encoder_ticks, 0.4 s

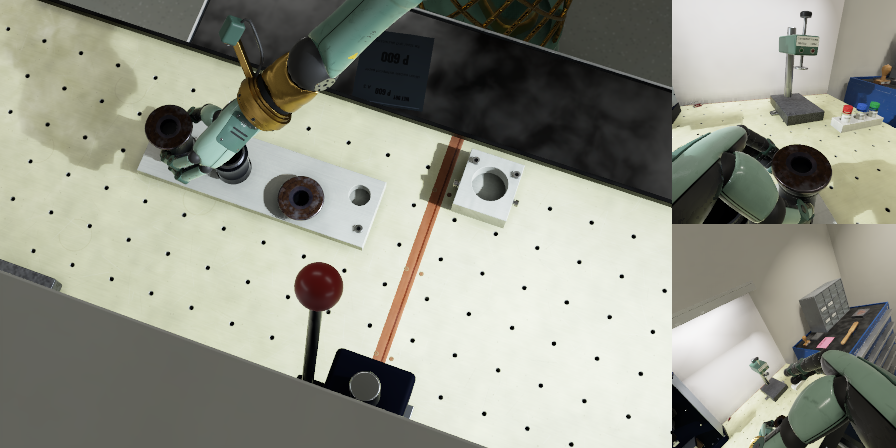R joints 159 18 78 114 83 46 -14, 338 113 440, 23 90 -36, 96 -28 -9, 81, tips 13 -10 103, 18 89 104, 3 90 105. L joints 98 38 26 61 -45 10 61, 590 310 63, 50 -53 -68, -71 -70 2, 32, tips 13 -12 104, 17 -58 105, 3 -56 105. Torso joints 773. Camera 573 786 1182, -9 -27 -96, -91 42 -3
3851,2253,2938,3348,2988,2567,1890,81,13,-10,103,18,89,104,3,90,105,3158,2486,2347,2738,1533,2165,2746,32,13,-12,104,17,-58,105,3,-56,105,773

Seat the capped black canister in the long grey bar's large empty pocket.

3848,2252,2935,3345,2986,2564,1888,81,13,-10,103,18,89,104,3,90,105,3115,2489,2391,2704,1502,2158,2753,17,14,-31,101,17,-44,101,3,-51,103,773
